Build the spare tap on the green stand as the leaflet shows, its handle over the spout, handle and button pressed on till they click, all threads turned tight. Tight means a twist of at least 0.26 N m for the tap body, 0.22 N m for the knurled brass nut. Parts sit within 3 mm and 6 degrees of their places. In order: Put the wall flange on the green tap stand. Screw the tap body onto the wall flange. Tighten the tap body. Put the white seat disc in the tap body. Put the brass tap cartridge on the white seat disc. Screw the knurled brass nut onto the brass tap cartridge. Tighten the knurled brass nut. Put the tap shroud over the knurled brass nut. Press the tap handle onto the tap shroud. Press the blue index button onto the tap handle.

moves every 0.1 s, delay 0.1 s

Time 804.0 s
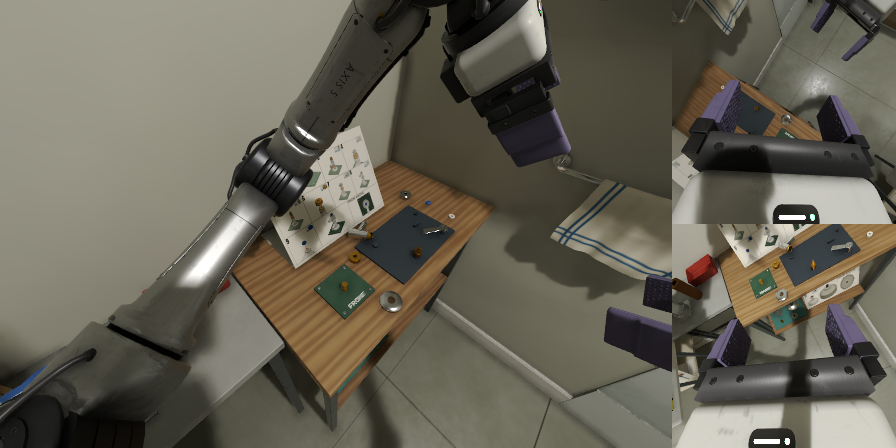C543 R582565284457552574589511545094e604600193 L552524312571570493465526410094e474559337 E547544

hold
hold
hold
B502500503
B508500511
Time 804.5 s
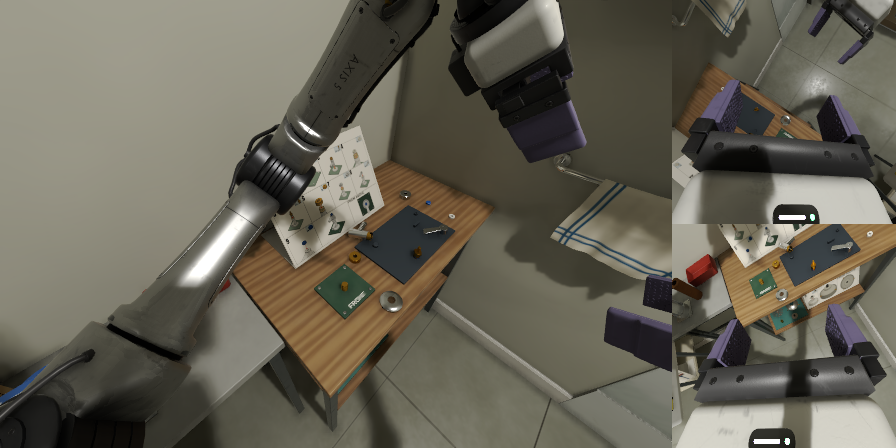C543 R582565284457552574589511545094e604600193 L552523312571570493465526410094e476557337 E547544

B516500523
B524500535
B531500545
B537499554
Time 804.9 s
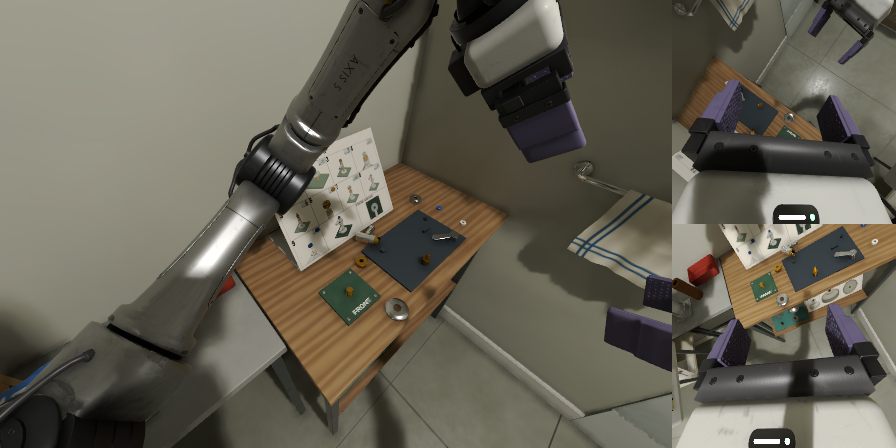C543 R582565284457552574589511545094e604600194 L552524312572569493465526410094e476557337 E547544

B543496562
B549494568
B553491573
B554487577
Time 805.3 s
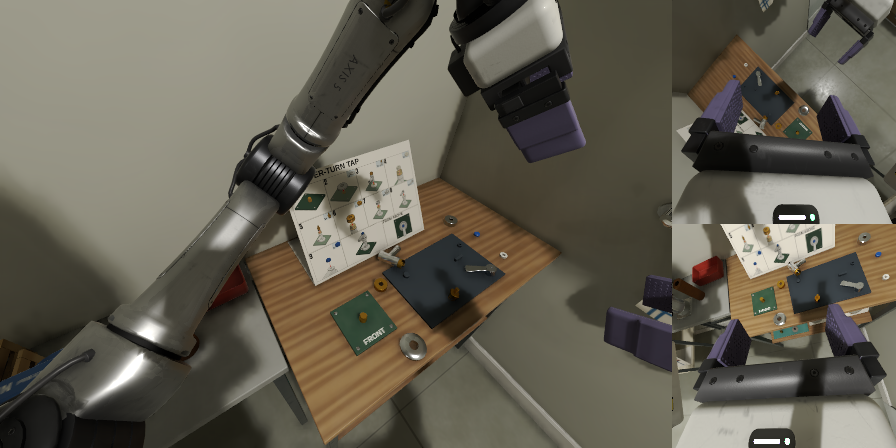C543 R582565284457552574589511545094e604600194 L552524312572569493465526410094e476557337 E547544

B554484578
B553482578
B551479576
B547477573
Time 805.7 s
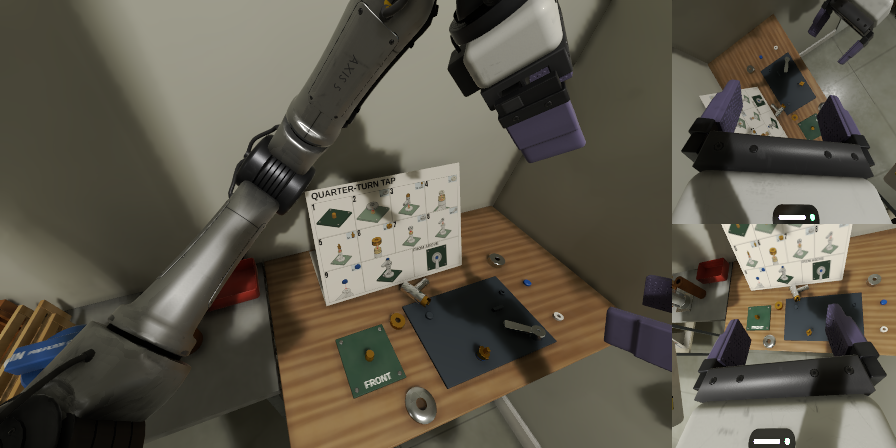C543 R582565284457552574589511545094e604600194 L552524312572569493465526410094e476557337 E547544

B541476567
B535477560
B529480552
B523482543
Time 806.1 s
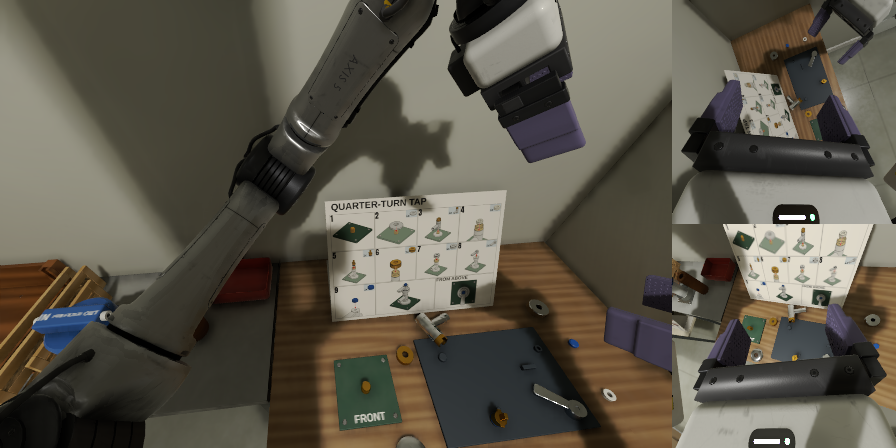C543 R582565284457552574589511545094e604600194 L552523312572569493465526410094e475557337 E547544

B516486532
B511491521
B505496510
hold
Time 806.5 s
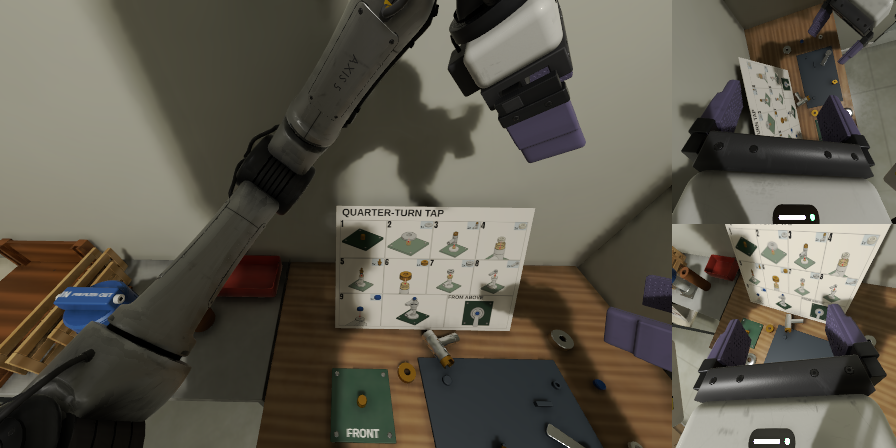C543 R582565284457552574589511545094e605600194 L552523312572569493465526410094e475557337 E547544

hold
hold
hold
hold
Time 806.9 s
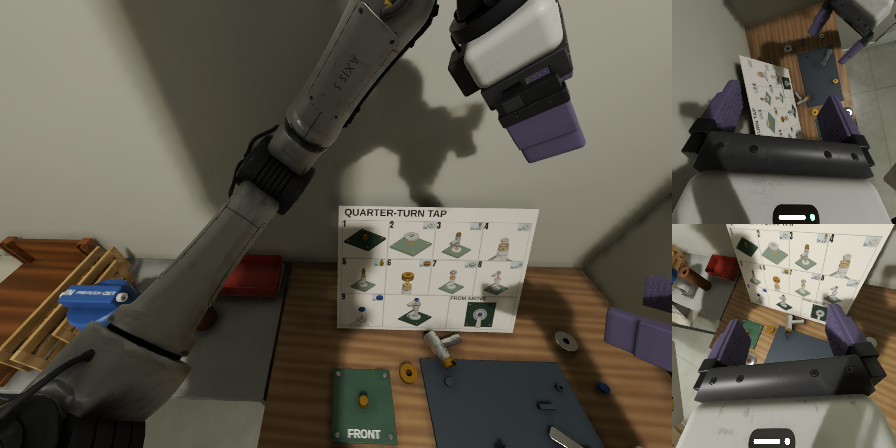C543 R582565284457552574589511545094e604600193 L552524312572570493465526410094e476557337 E547544

hold
hold
E495502
E475508
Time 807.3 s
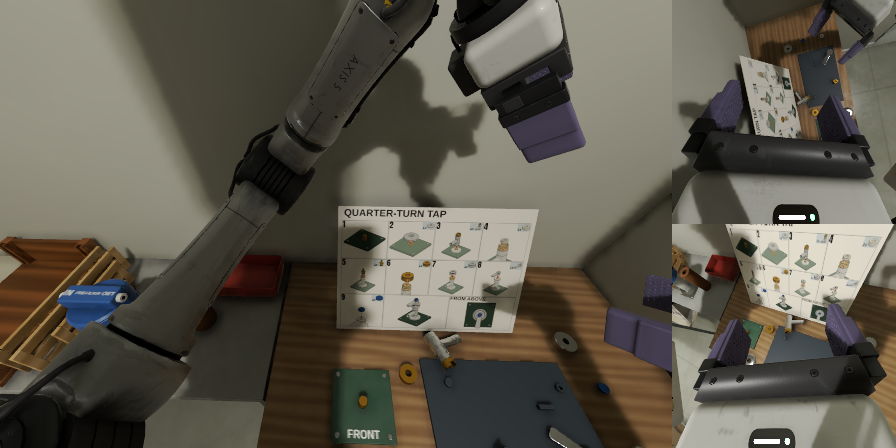C543 R582565284457552574589511545094e604600193 L552524312572569493465526410094e476557337 E547544

E444519
E410531
E383540
E369545
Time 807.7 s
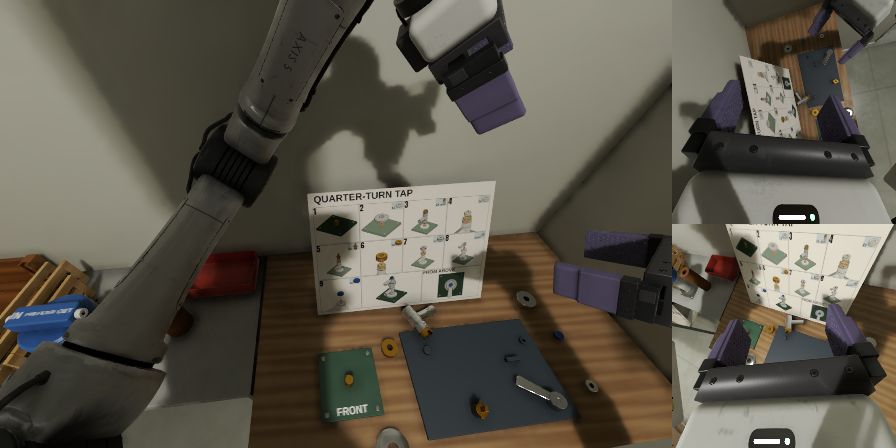C546 R574564295447552567582511556094e608599208 L541523318572569503478526406094e461556333 E539547

E371544
E388538
E418528
hold
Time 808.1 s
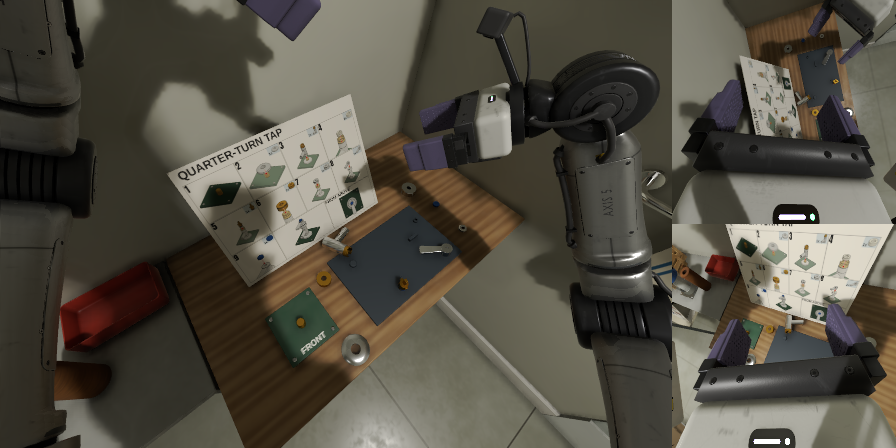C558 R524560328418552525535511593094e602595276 L483519329558569543535526410094e410552295 E505558

hold
hold
hold
hold
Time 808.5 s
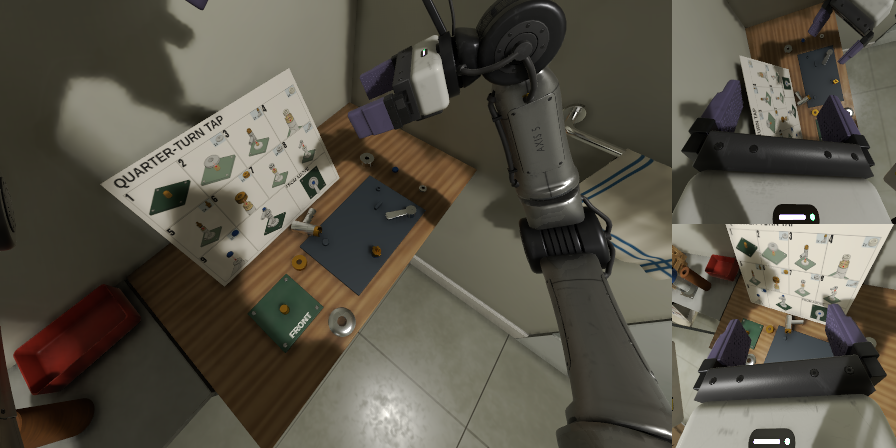C561 R508559331415552512520511597094e593595293 L468518325550569552549526417094e401551281 E496562

hold
hold
R500506497501502495482
R500513493502504489500
R501517488503506482500
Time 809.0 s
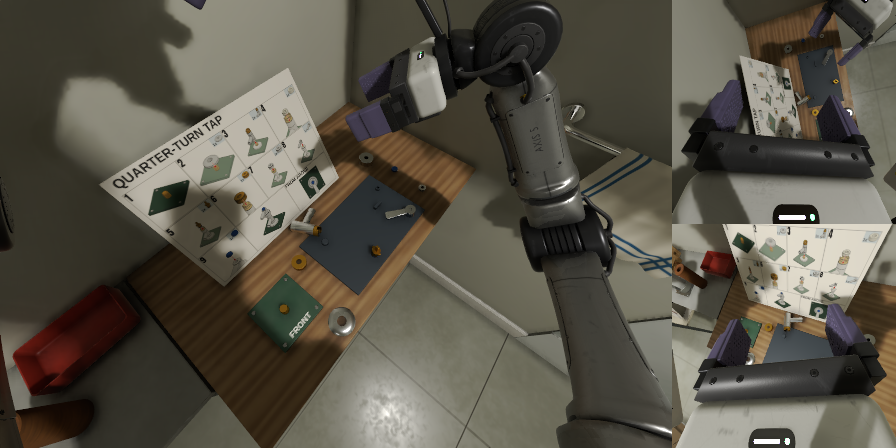C561 R508561330418556514522509597094e594594293 L468518325550569552549526417094e401551281 E496562

R501520482503508476500
R500522475503509471500
R500524470503510470500
R499526464502510473500e497468506
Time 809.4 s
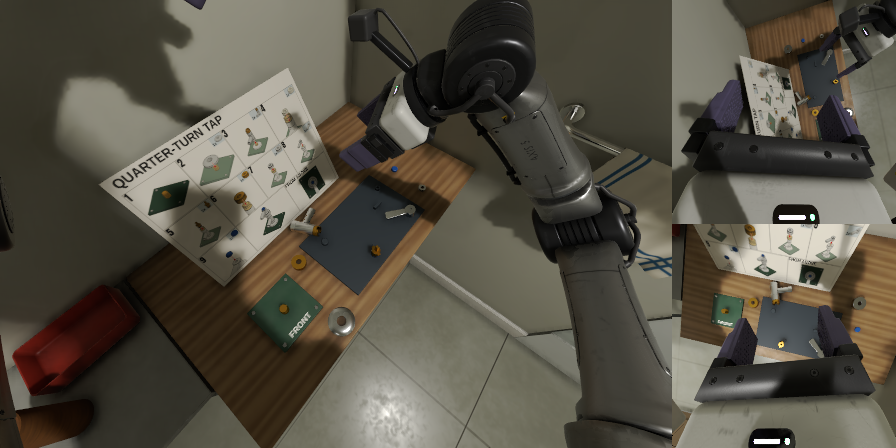C561 R508569323441577524533496594076e595586295 L468518325550569552549526417094e401551281 E496562

R498527460499509477500e501460504
R498528458497508482500e499458503
R497528459496507485500e495463503
R497530459496506487500e488472504
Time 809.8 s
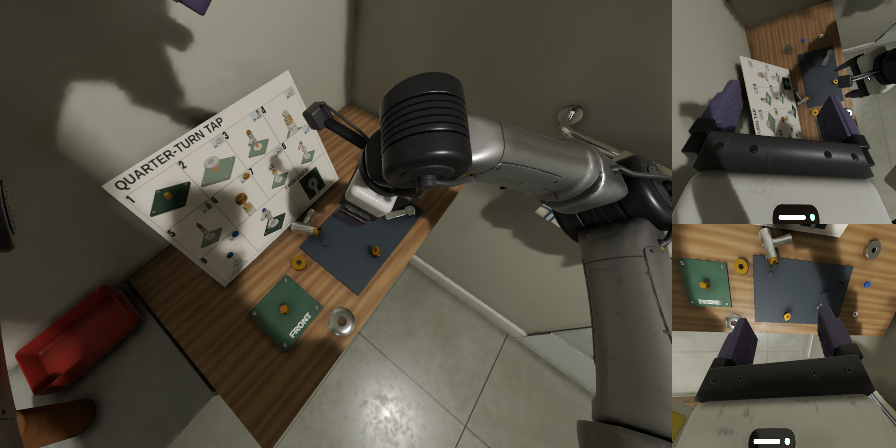C561 R507583304478593530543482588076e594571297 L468519325550569552549526417094e401552280 E496562

R496529459496505489500e482480505
R495531460494504494500e482496505
R494533461493501499500e485515505
R494535463492499504500e491527504
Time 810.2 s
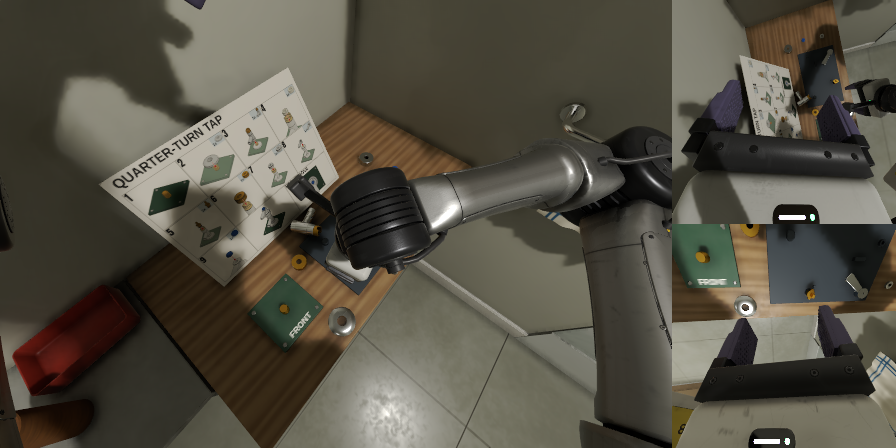C561 R506596287492597524547482587076e587562299 L468518325550570552549526417094e401551280 E496562

R493537465491498507500
R494540469492497508500
R495542473493496507500
R497539481495498504500
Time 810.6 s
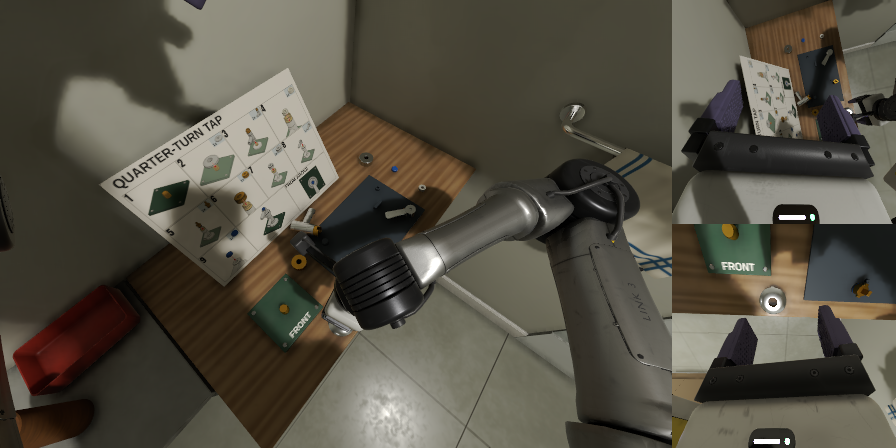C561 R503613272483598513545496589076e585576299 L468518325550570552549526417094e401551281 E496562

R498534488
R499527494499500500500
R499520497499500499500
R500512499
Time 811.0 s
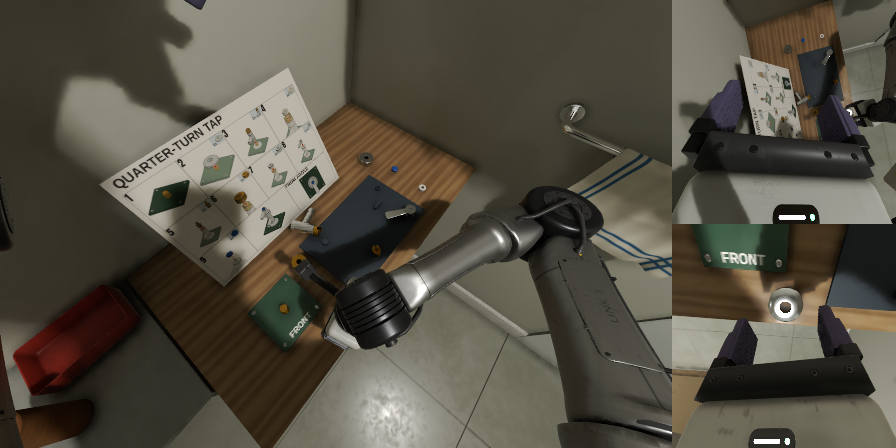C561 R502627268481598509544500590076e585589297 L468518325550570552549526417094e401551281 E496562

R500506500
hold
hold
hold
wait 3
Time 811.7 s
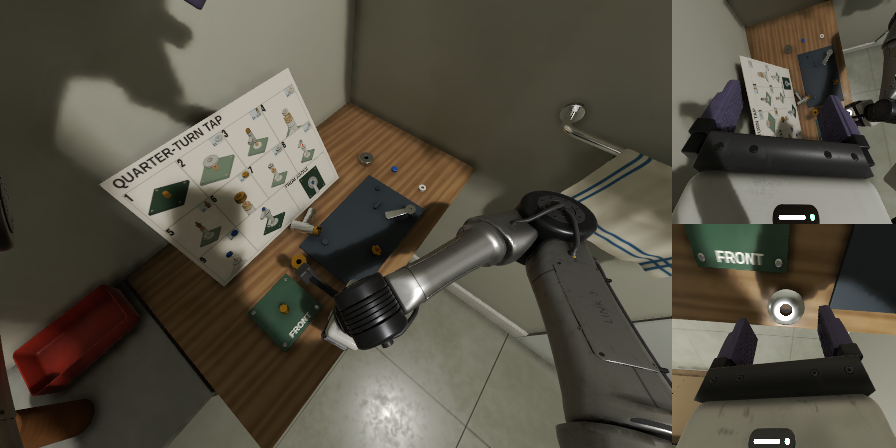C561 R502629267481598509544500590076e585592297 L468518325550569552549526417094e401551281 E496562

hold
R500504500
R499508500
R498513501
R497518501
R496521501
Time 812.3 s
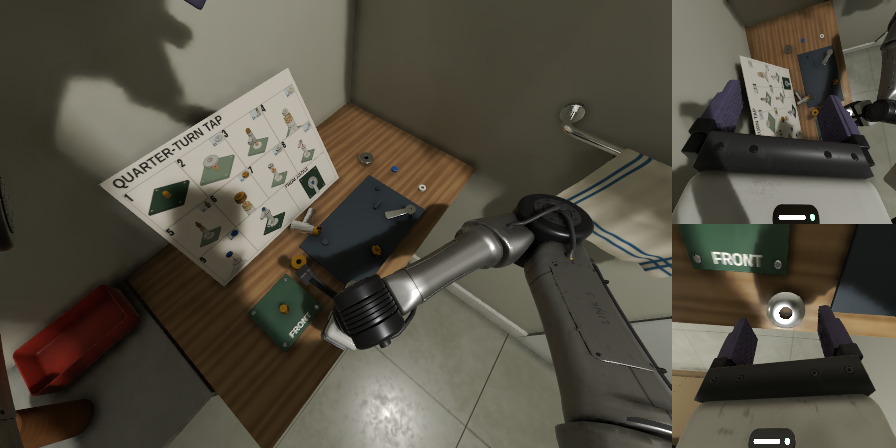C561 R502632268481598509544500590076e585594296 L468518325550569552549526417094e401551281 E496562

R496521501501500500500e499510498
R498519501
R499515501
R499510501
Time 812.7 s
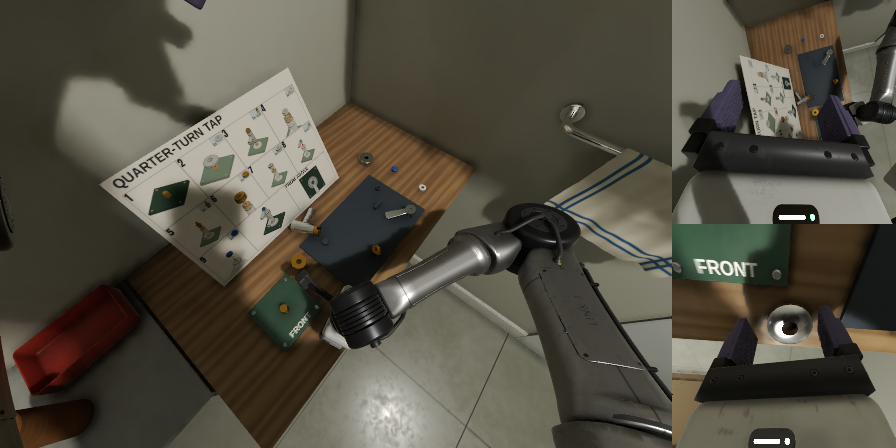C561 R500641268481598510544499590076e585599295 L468518325550570552549526417094e401551281 E496562

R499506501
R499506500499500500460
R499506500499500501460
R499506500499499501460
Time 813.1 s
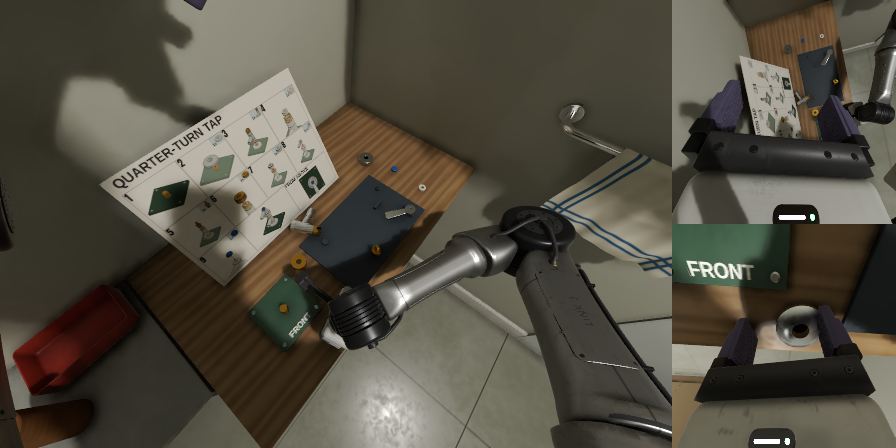C561 R500643268482598511544498590076e584600295 L468518325550569552549526417094e401551281 E496562

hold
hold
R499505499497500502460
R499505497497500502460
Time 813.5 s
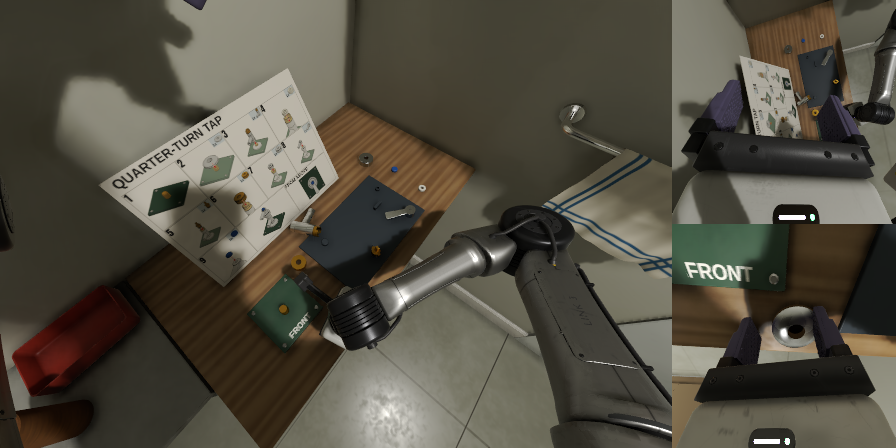C561 R500643269483598512543497590061e584599294 L468518325550569552549526417094e401551280 E496562

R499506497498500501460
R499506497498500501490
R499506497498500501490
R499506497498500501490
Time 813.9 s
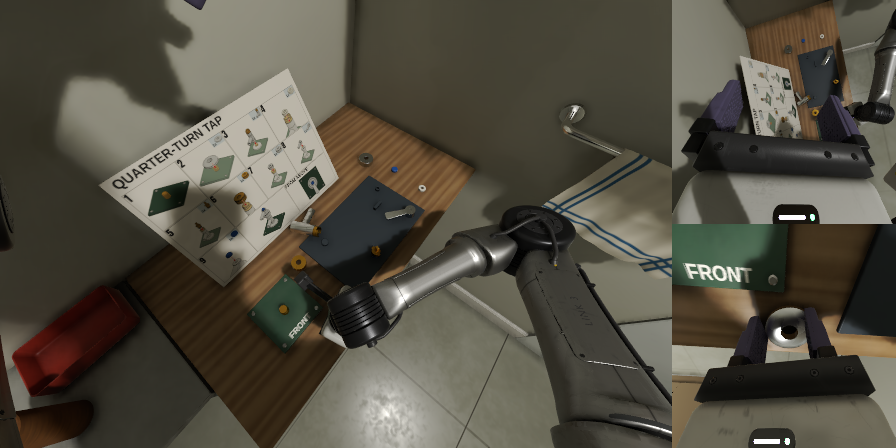C561 R500643269483598511543498590047e584599294 L468518325550569552549526417094e401551280 E496562

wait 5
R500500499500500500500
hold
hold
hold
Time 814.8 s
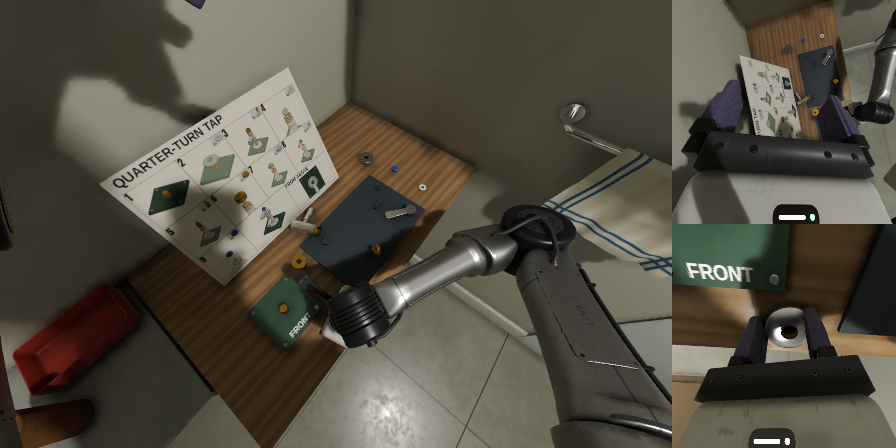C561 R500642269483598511543498590047e584599295 L468518325550570552549526417094e401551281 E496562

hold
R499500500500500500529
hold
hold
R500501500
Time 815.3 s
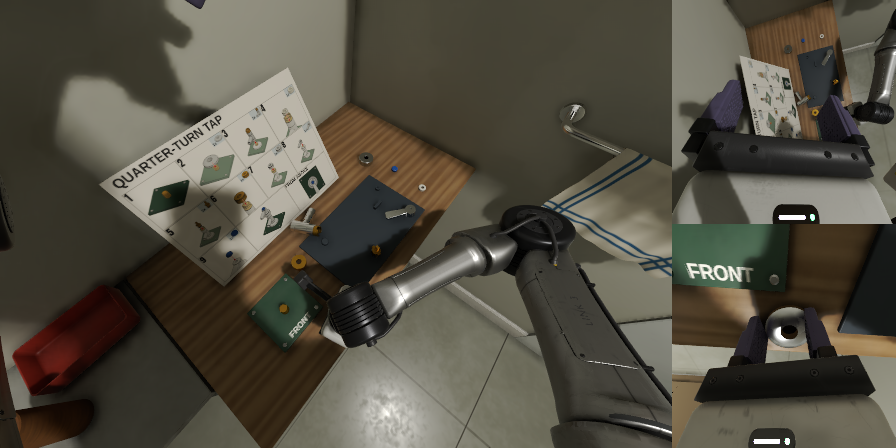C561 R500642269483598510543498590047e584599295 L468518325550569552549526417094e401551281 E496562

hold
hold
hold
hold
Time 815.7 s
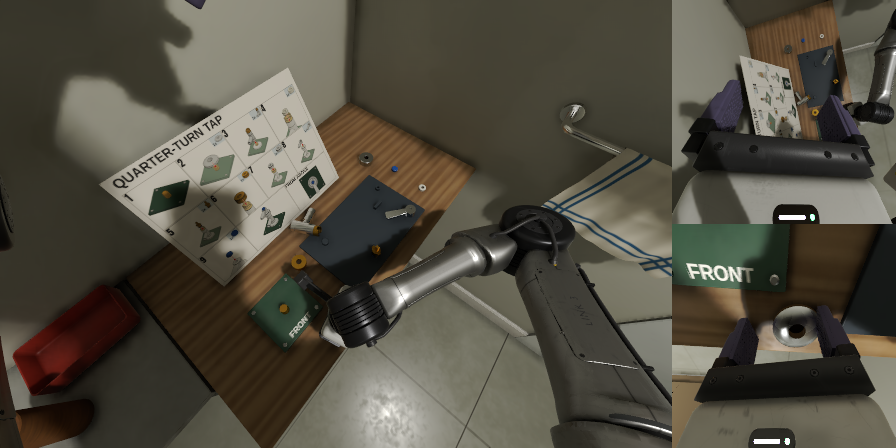C561 R500642269483598511543498590076e584599295 L468518325550569552549526417094e401551281 E496562

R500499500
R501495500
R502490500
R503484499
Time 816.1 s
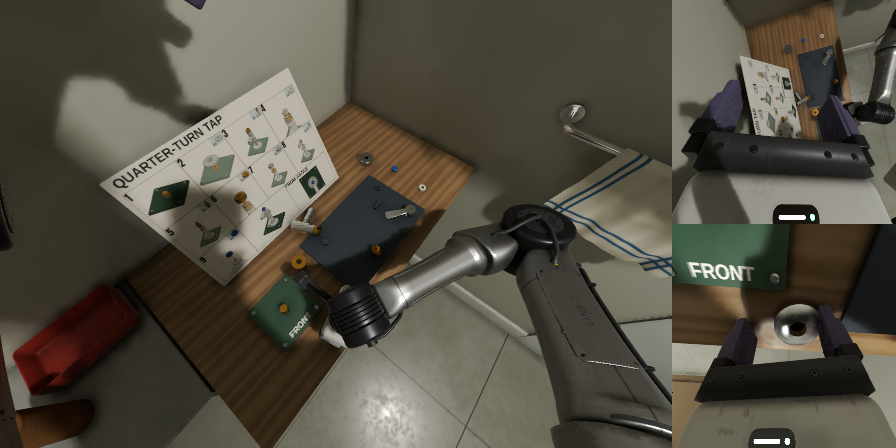C561 R500641269483598511543498590076e584599295 L468518325550569552549526417094e401551281 E496562

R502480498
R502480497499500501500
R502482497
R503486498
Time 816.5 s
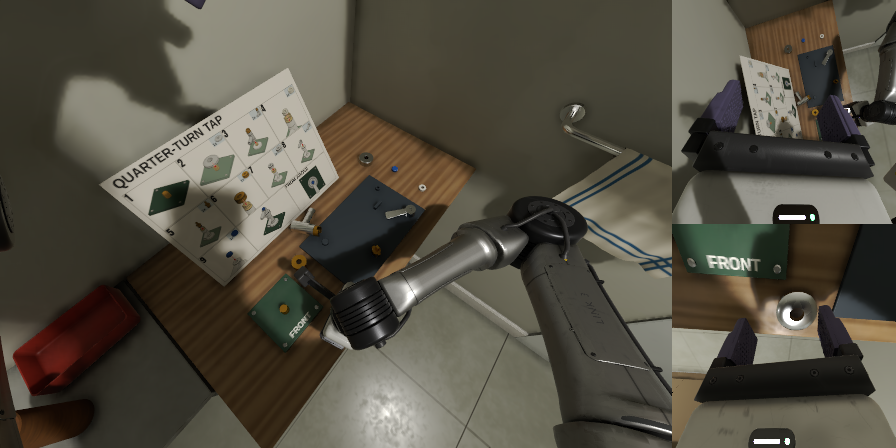C561 R501633268482598510543499590076e584595296 L468518325550569552549526417094e401551281 E496562

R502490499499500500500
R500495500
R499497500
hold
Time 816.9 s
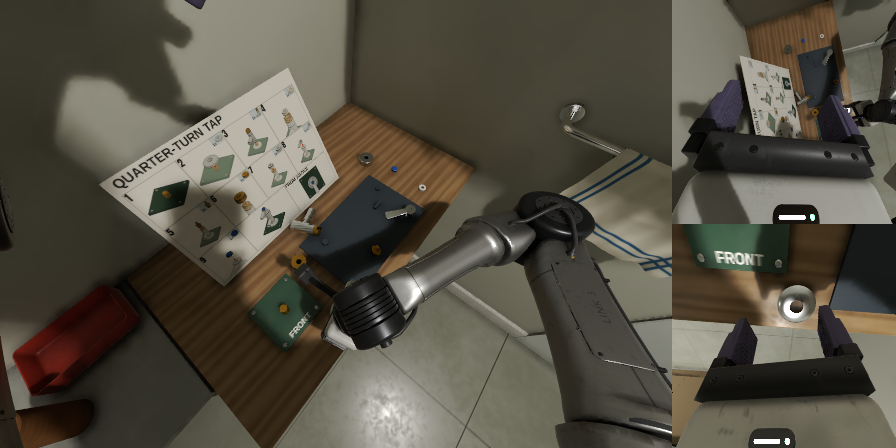C561 R502629268482598509543500590076e585592297 L468518325550569552549526417094e401551281 E496562

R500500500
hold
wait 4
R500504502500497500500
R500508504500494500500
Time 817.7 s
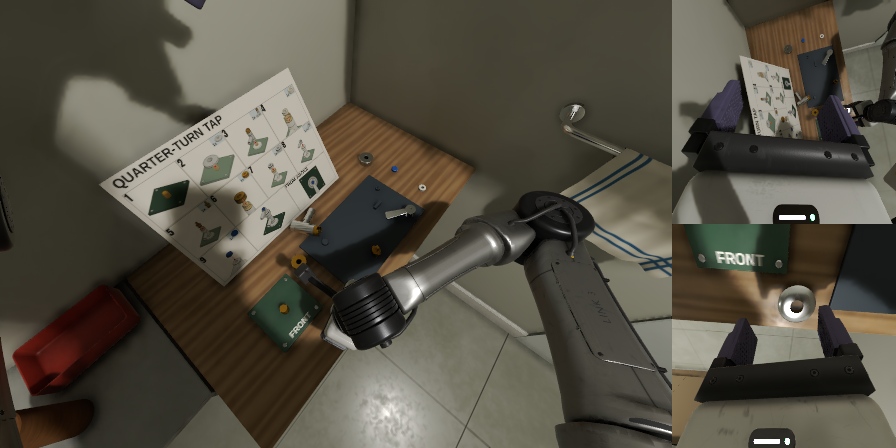C561 R502629268481598509543500590076e584592297 L468518325550569552549526417094e401551281 E496562

R500510506500490500500
R499512507500487501500
R499513507500487501500
R499513506500489500500
